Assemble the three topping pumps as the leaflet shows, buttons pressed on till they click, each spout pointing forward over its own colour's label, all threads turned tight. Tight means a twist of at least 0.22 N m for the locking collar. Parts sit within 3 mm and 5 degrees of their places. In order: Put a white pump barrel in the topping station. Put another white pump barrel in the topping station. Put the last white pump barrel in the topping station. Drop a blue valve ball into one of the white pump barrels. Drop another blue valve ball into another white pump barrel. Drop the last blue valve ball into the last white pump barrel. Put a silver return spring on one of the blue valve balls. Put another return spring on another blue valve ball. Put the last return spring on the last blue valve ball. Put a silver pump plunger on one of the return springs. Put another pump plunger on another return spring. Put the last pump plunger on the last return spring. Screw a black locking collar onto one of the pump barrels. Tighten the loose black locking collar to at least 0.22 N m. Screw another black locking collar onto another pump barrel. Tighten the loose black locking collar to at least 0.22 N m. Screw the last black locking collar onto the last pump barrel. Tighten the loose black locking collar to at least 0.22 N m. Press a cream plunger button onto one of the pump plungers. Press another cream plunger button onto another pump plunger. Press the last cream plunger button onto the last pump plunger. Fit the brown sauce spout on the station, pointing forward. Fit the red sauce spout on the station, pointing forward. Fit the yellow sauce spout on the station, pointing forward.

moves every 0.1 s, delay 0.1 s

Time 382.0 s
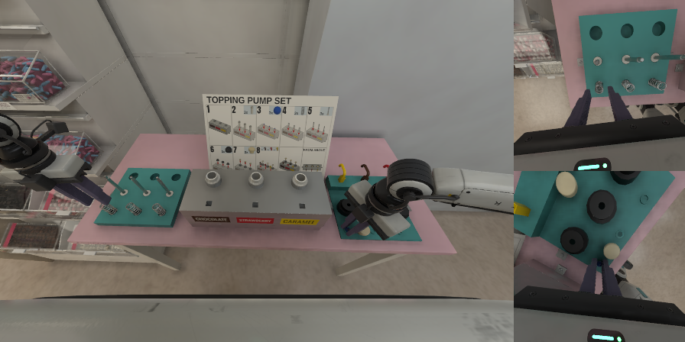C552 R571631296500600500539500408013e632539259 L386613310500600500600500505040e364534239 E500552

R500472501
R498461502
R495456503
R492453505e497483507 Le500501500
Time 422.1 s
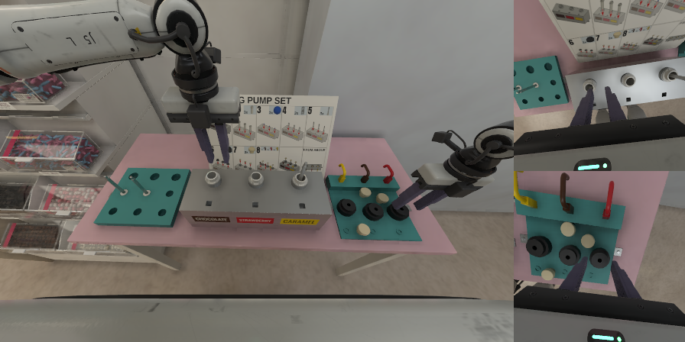C552 R616620310500600500600500496056e638534240 L475582323501600500600499496028e405518294 E500552

L447509503
L447509502
L447509503
L447510503
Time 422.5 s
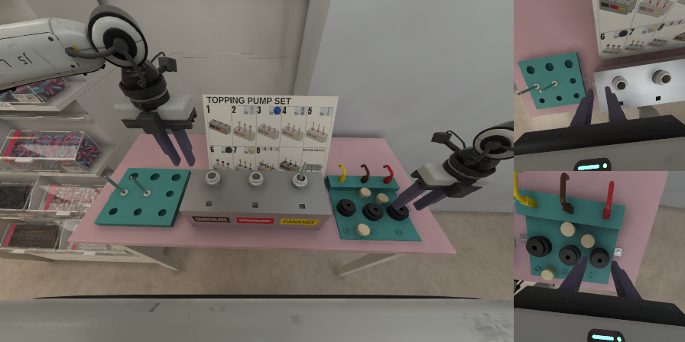C552 R616620310500600500600500496056e638534240 L451586324501600500600499496028e388522283 E500552

L447510503
L447509503e479504472
L448509503500499501500
L449512503
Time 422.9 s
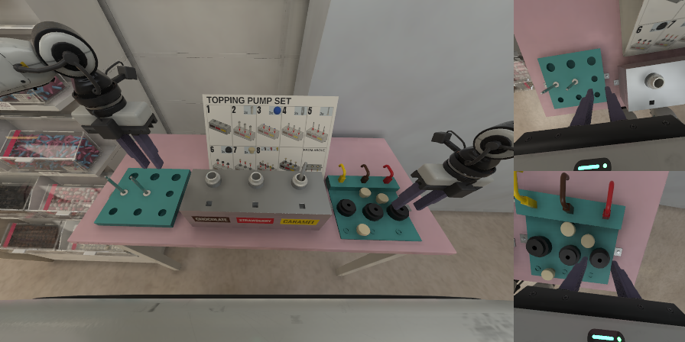C552 R616620310500600500600500496056e638534240 L428590326501600500600499496028e377525270 E500552

L452516502500500501500
L465518502
L480518501
L492511501
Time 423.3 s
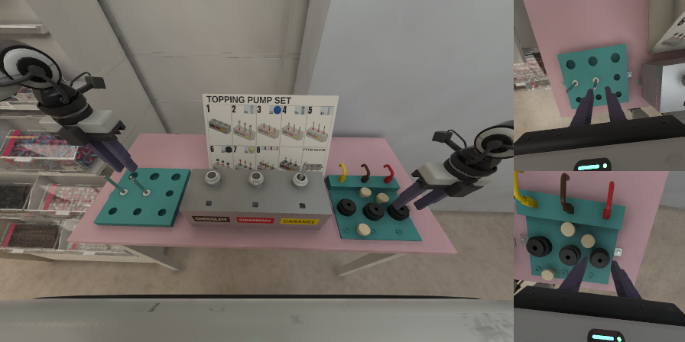C552 R616620310500600500600500496056e638534240 L408596327501600500600499497028e372529261 E500552

hold
L500500500
hold
L500501500
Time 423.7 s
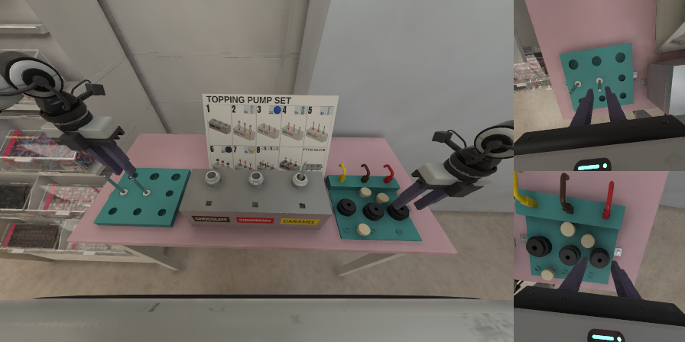C552 R616620310500600500600500496056e638534240 L406599327500600500600500497028e371530260 E500552

L500511499
L501521499
L501527499
L500529500
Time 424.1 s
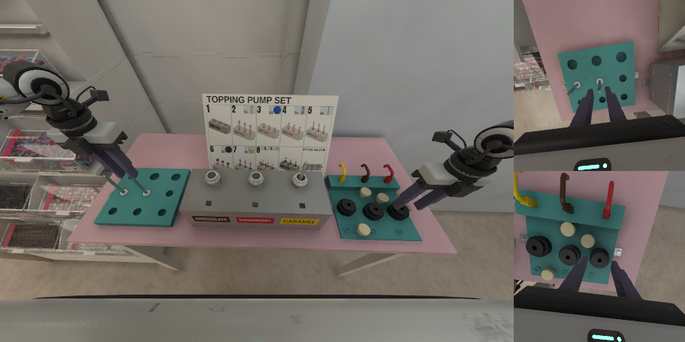C552 R616620310500600500600500496056e638534240 L406604327500600500600500497028e371531261 E500552

L500527500
L500521500
L500512500
hold
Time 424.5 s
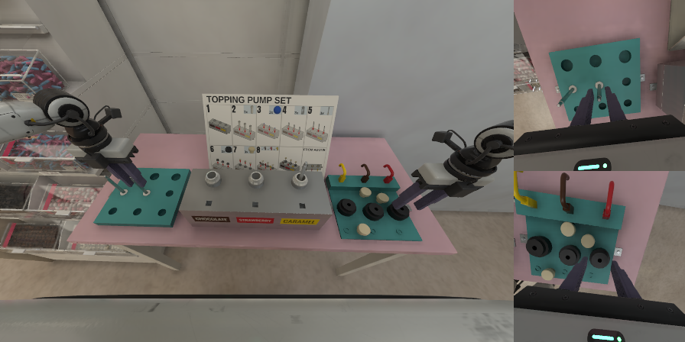C552 R616620310500600500600500496056e638534240 L406615327500600500600500497028e372534261 E500552

hold
hold
L500499500500500500472
hold
L500500500
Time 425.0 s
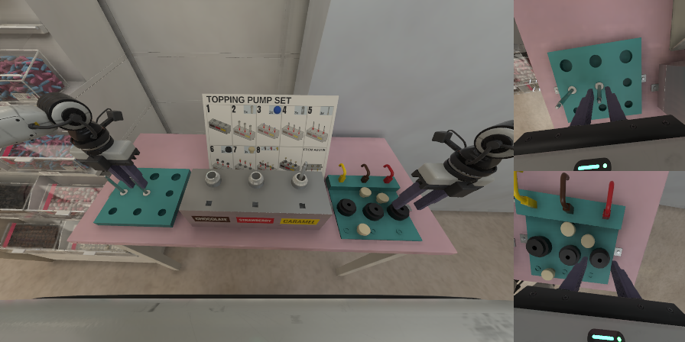C552 R616620310500600500600500496056e638534240 L406616327500600500600500497028e372534261 E500552

hold
hold
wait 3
L500487500e499494499
L502473500e500489498
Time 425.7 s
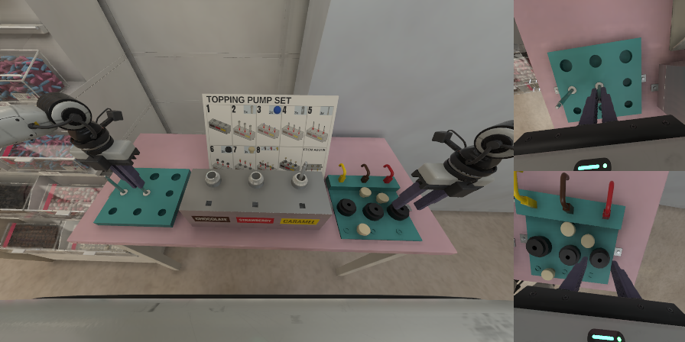C552 R616620310500600500600500496056e638534240 L406616327500600500600500497009e372534262 E500552

L511464500
L521462498
L532462498
L539466498
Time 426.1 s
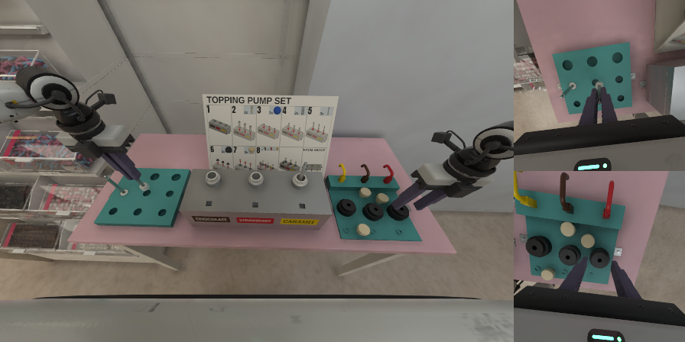C552 R616620310500600500600500496056e638534240 L411602326500600500600500497009e372530262 E500552

L542469498
L544470498
L545472498e519482523
L546474497e521481523
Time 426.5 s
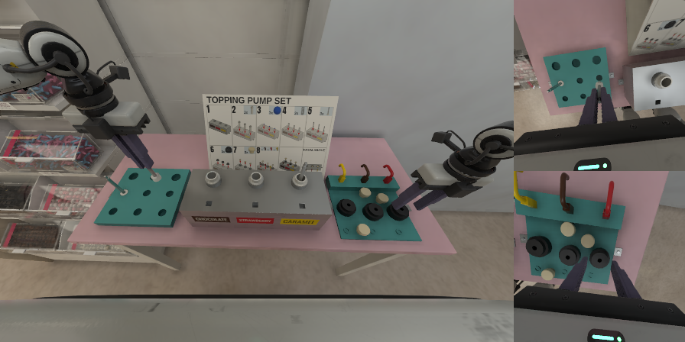C552 R616620310500600500600500496056e638534240 L429588325500600500600501497009e378525271 E500552

L547477497
L549481498
L551486498
L552490497
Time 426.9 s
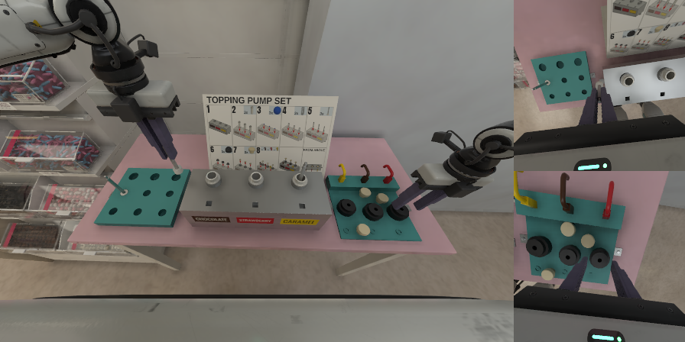C552 R616620310500600500600500496056e638534240 L450578324499600500600501497009e389518282 E500552

L552493497
L552494497e538489521
L552495497
L552496498
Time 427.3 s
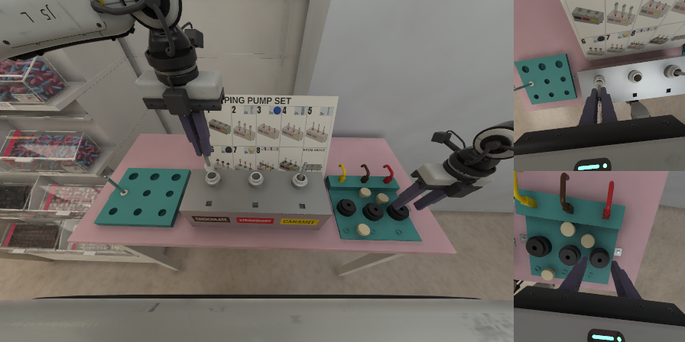C552 R616620310500600500600500496056e638534240 L473574323499600500600501497009e405513293 E500552

L552499497
L549502497
L536508498
L521513499
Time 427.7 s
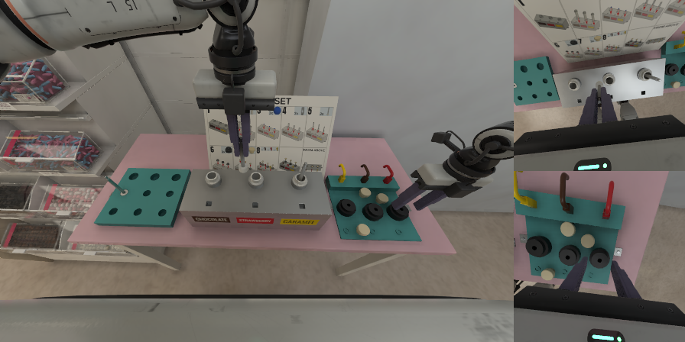C552 R616620310500600500600500496056e638534240 L495574321499600500600501497009e424512299 E500552

L509511500
L502505501
L500502500
hold
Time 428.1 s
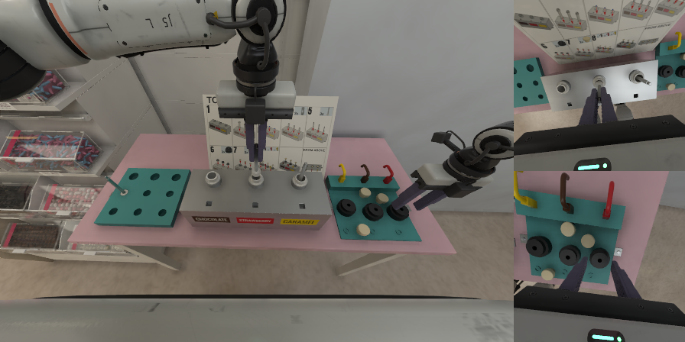C552 R616620310500600500600500496056e638534240 L501578321500600500600500497009e429514301 E500552

hold
hold
L500503500
L500506500
L500508500
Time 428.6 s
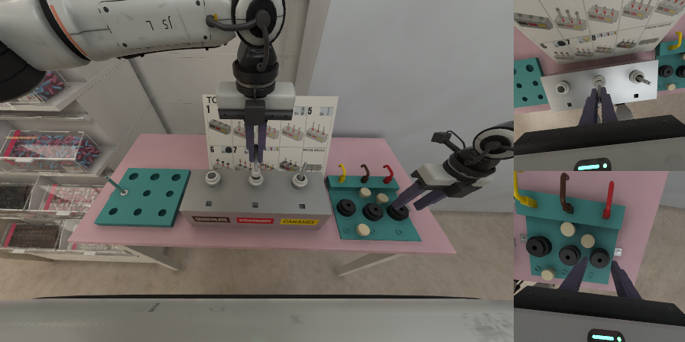C552 R616620310500600500600500496056e638534240 L501579321500600500600500497009e429514301 E500552

L500508500
L500509500
L500512500e499502500
L500519500
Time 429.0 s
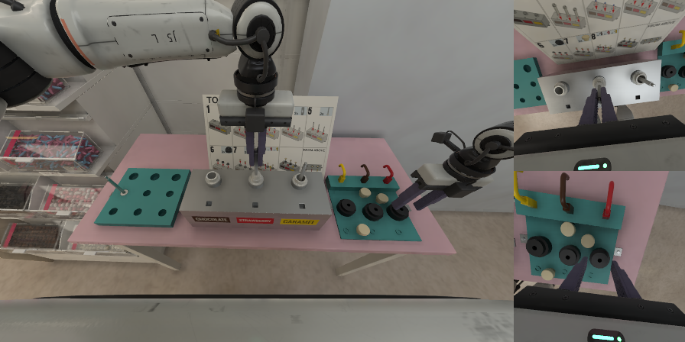C552 R616620310500600500600500496056e638534240 L501582321500600500600500497009e429516301 E500552

L500524500
L500521500
L500514500
L500506500
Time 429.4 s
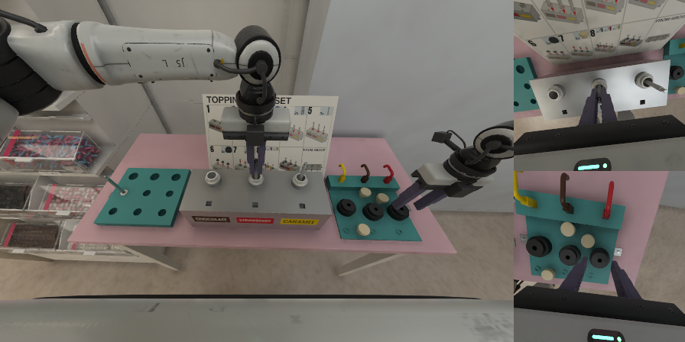C552 R616620310500600500600500496056e638534240 L501591321500600500600500497009e429519302 E500552

hold
hold
L500500500500500500519
hold
hold
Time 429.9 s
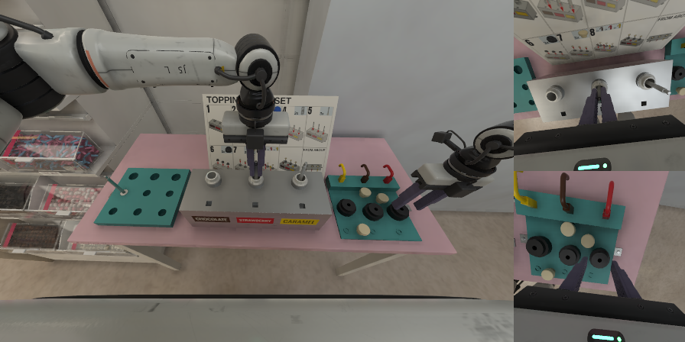C552 R616620310500600500600500496056e638534240 L501593321500600500600500497009e428520302 E500552

hold
hold
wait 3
L500488501
L500475501
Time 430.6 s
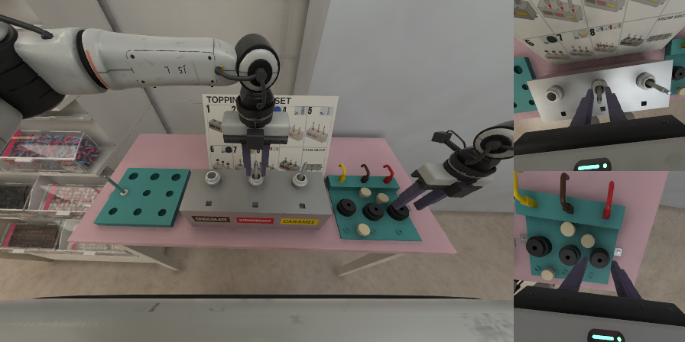C552 R616620310500600500600500496056e638534240 L501593321500600500600500497028e429520302 E500552

L500464500
L498461499
L487468500500499500500
L473480501500498500500
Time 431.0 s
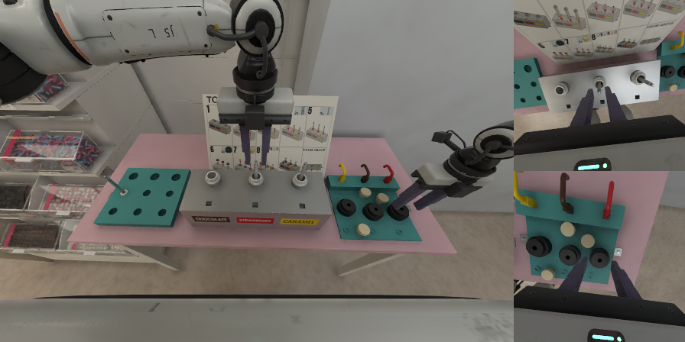C552 R616620310500600500600500496056e638534240 L501579321500600500600500497028e428513301 E500552

L459494503500498500500
L450504503500498500500e457503487
L447510503499498501500e454505483
L447511503499498501500
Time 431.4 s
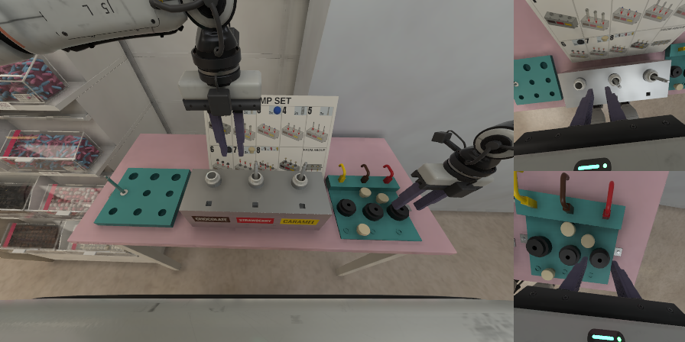C552 R616620310500600500600500496056e638534240 L484575322500600501600500500028e413513296 E500552

L447511502500498501500
L447510502500498500500
L447510503499497500500
L446511503
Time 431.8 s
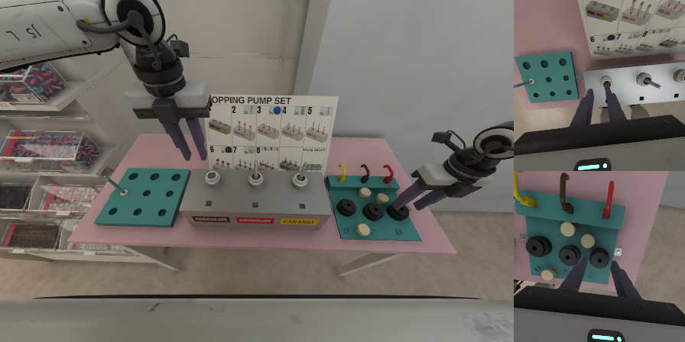C552 R616620310500600500600500496056e638534240 L461579323501600501600499503028e395517287 E500552

L447511503500498501500
L447511503500498501500e474506472
L447510503500498501500
L447509503500498501500
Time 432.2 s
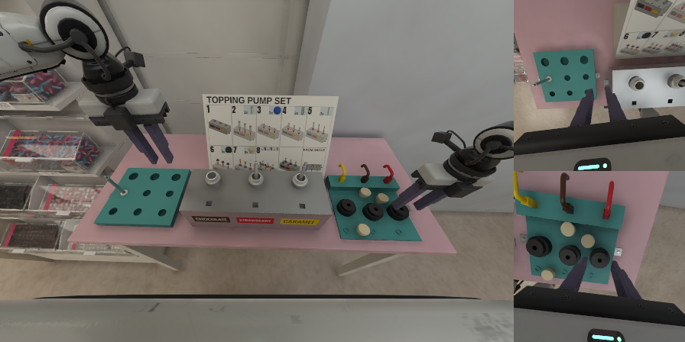C552 R616620310500600500600500496056e638534240 L437584325501600500600499506028e381522275 E500552

L447511502500497501500
L447511503
L447510503500498501500
L447511503500498501500
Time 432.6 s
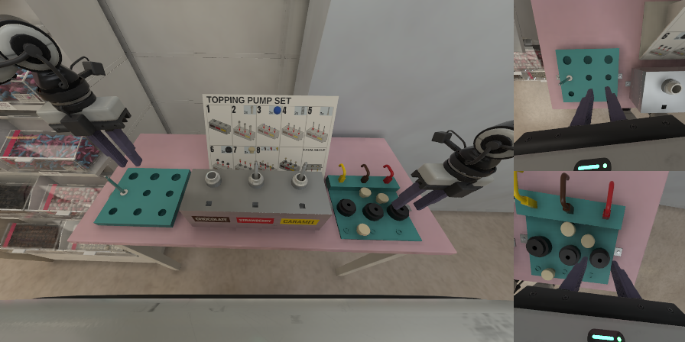C552 R616620310500600500600500496056e638534240 L414589326500600500600500509028e373526263 E500552

L448513503500497500500
L451516503
L465518502500498501500
L480518501
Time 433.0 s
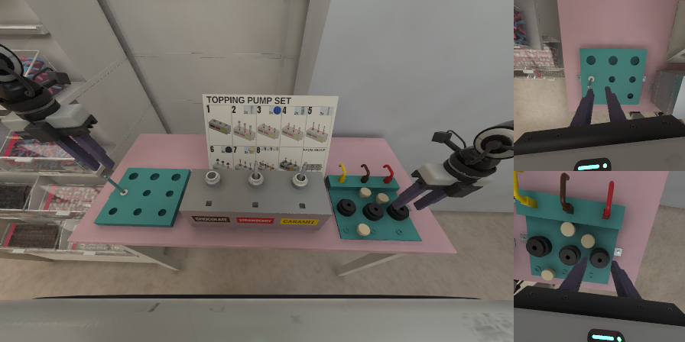C552 R616620310500600500600500496056e638534240 L391594327501600500599499513028e369530256 E500552

L492511501
L498504500
hold
hold
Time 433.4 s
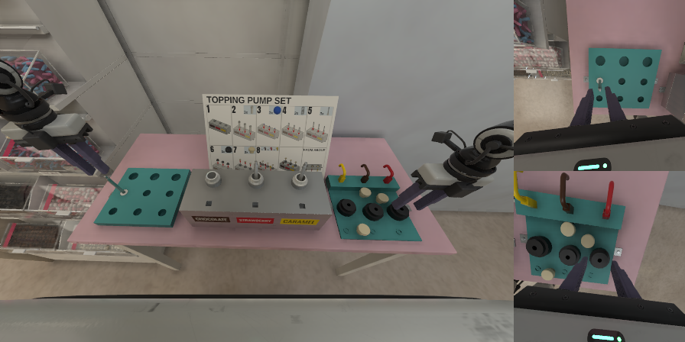C552 R616620310500600500600500496056e638534240 L386599328500600500599500514028e369531255 E500552

L501511499e500499499
L501522499
L501527499
L501529500
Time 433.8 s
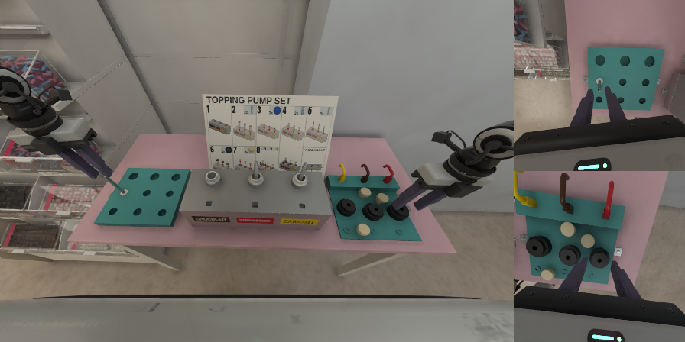C552 R616620310500600500600500496056e638534240 L386604327500600500599500514028e369531255 E500552

L500526500
L500521500
L500512500
hold
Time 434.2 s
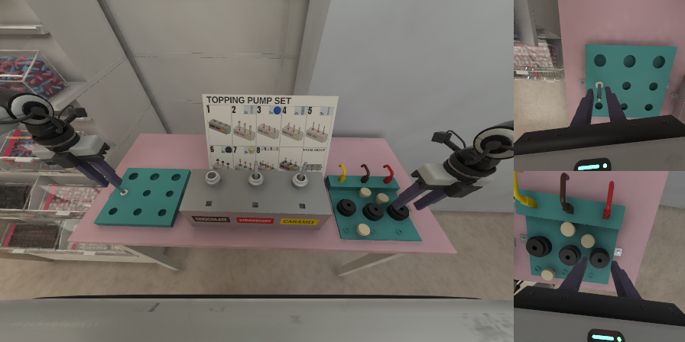C552 R616620310500600500600500496056e638534240 L386615327500600499599500514028e369534256 E500552

hold
hold
hold
L500500500500500500472
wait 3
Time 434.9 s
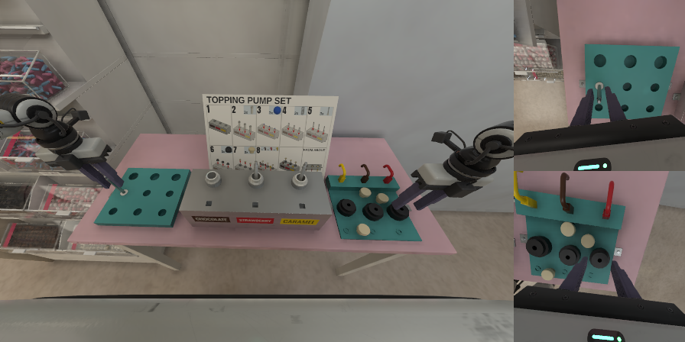C552 R616620310500600500600500496056e638534240 L386616327500600500599500514028e369534256 E500552

hold
hold
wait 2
L500486500
L502473500
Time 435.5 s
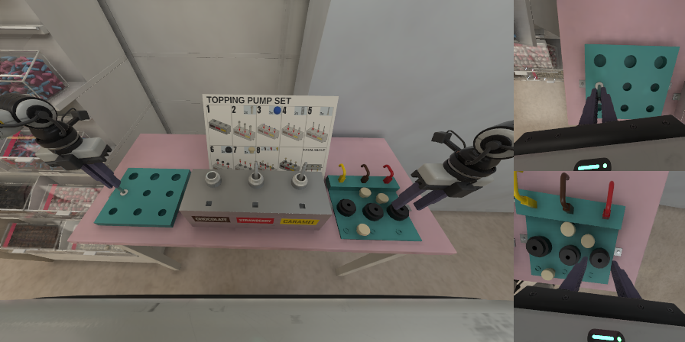C552 R616620310500600500600500496056e638534240 L386616327500600500599500514009e369534256 E500552

L512467499500501500500
L524467499500502500500
L536470498500502500500
L544475497500502500500e506490513
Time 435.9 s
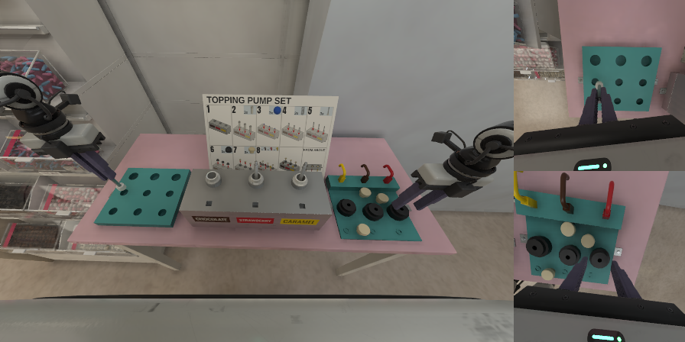C552 R616620310500600500600500496056e638534240 L392603327500600500599500512009e369531255 E500552

L548478497500503500500e508488516
L549479497499503499500
L548480497499503499500
L548480498500503499500
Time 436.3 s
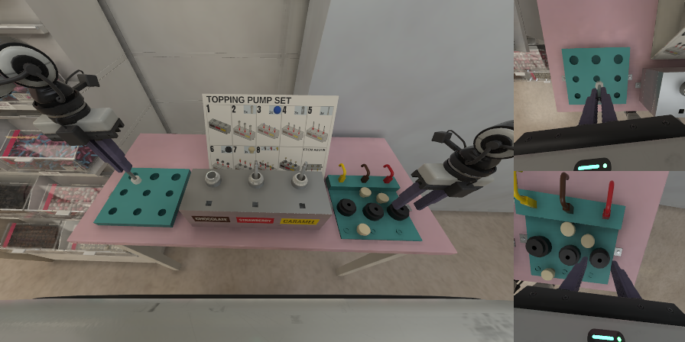C552 R616620310500600500600500496056e638534240 L412593325499600500600501509009e372527262 E500552

L548480497
L549479497500502500500
L549480497500503500500
L549480497500503499500e524484525
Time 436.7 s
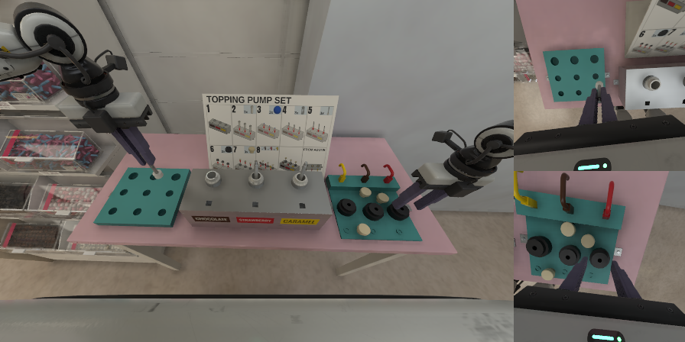C552 R616620310500600500600500496056e638534240 L433584324499600500600501505009e379522273 E500552

L549481497500503499500e527483525
L549483497500503499500e530486525
L549487497500503499500e531488523
L545492498500502499500
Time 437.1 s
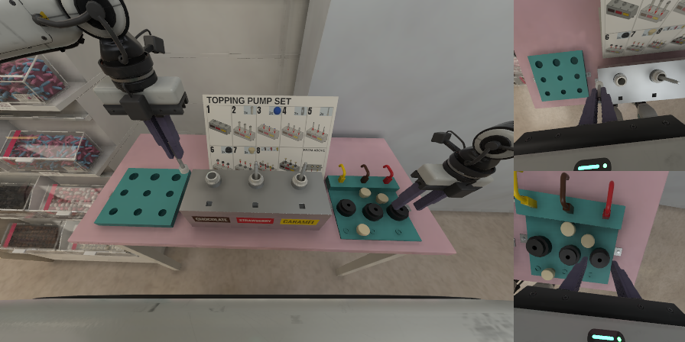C552 R616620310500600500600500496056e638535241 L455576323499600500600501500009e391516284 E500552

L532503498500502500500
L518512499500502500500
L507511500
L502505500
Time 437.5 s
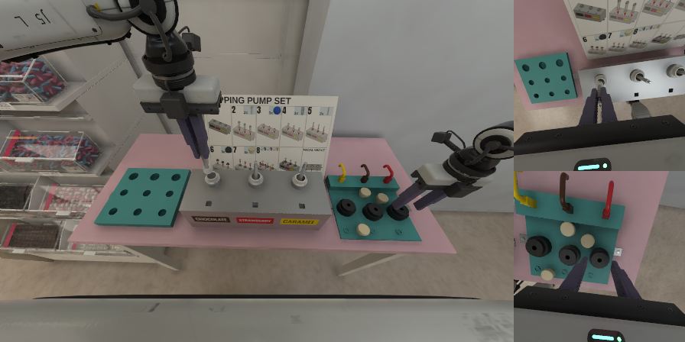C552 R616620310500600500600500496056e638534240 L469576322499600500600501497009e401514291 E500552

hold
hold
L499504500
L500507500
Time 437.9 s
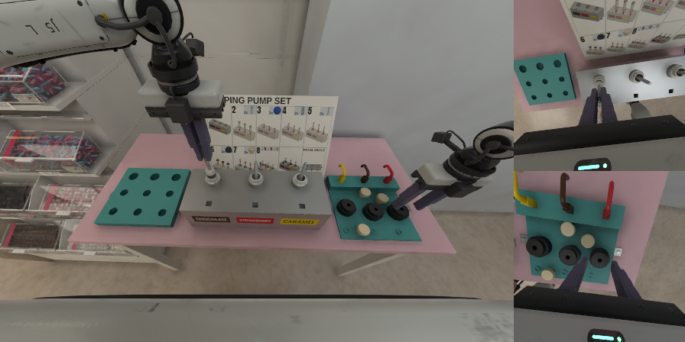C552 R616620310500600500600500496056e638534240 L470578322500600500600500497009e402515291 E500552

L500508500
L500507500
L500509500
L500513500
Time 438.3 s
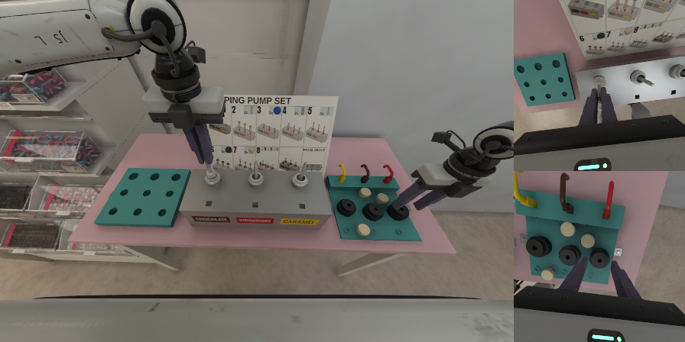C552 R616620310500600500600500496056e638534240 L470581322500600500600500497009e401517291 E500552

L500520500
L500524500
L500520499
L500513500
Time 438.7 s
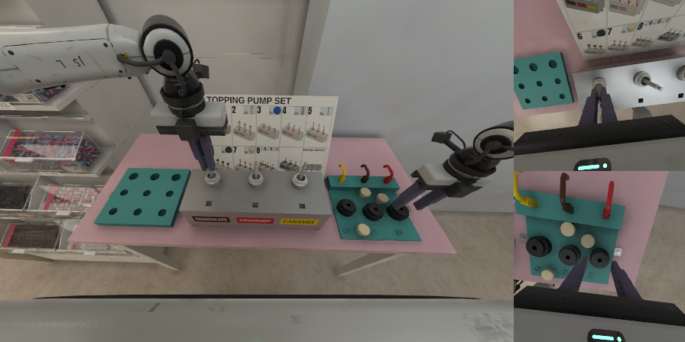C552 R616620310500600500600500496056e638534240 L470589322499600500600501497009e401520292 E500552

L500507500
hold
hold
L500500500500500500519
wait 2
